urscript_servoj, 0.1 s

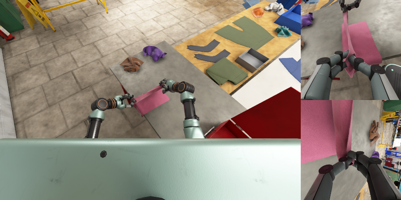R joints 5 -7 87 27 -57 -48, 585 -87 961, 58 46 -67, 52 41 75, 0, tips 0 -3 145, 12 1 145, -12 4 148. L joints -12 6 104 50 -63 8, 458 117 958, 45 -63 -63, -89 -39 -25, 0, tips 0 2 142, 12 -7 146, -12 -5 144. Torso joints 896. Base. Head 0 63. Camera 116 0 1637, 45 0 -89, 0 -100 0
servoj([0.0948, -0.1155, 1.5266, 0.4720, -0.9866, -0.8309]) # right
rq_move(255) # right
set_thumb([0.000, -0.003, 0.145]) # right
set_index([0.012, 0.001, 0.145]) # right
set_middle([-0.012, 0.004, 0.148]) # right
servoj([-0.2067, 0.0972, 1.8069, 0.8649, -1.1024, 0.1353]) # left
rq_move(255) # left
set_thumb([0.000, 0.002, 0.142]) # left
set_index([0.012, -0.007, 0.146]) # left
set_middle([-0.012, -0.005, 0.144]) # left
set_torso([0.896])
set_base([0.000, 0.000, 0.0000])
set_head([0.0008, 1.1009])

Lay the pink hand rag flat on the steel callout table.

servoj([0.0266, -0.0913, 1.5637, 0.5097, -0.9346, -0.8413]) # right
set_thumb([0.000, 0.022, 0.129]) # right
set_index([0.012, -0.016, 0.136]) # right
set_middle([-0.012, -0.018, 0.135]) # right
servoj([-0.2613, 0.0703, 1.8047, 0.8898, -1.0511, -0.0335]) # left
set_thumb([0.000, -0.013, 0.132]) # left
set_index([0.012, 0.009, 0.137]) # left
set_middle([-0.012, 0.009, 0.137]) # left
set_base([0.000, 0.000, -0.0002])
set_head([-0.0009, 1.1001])
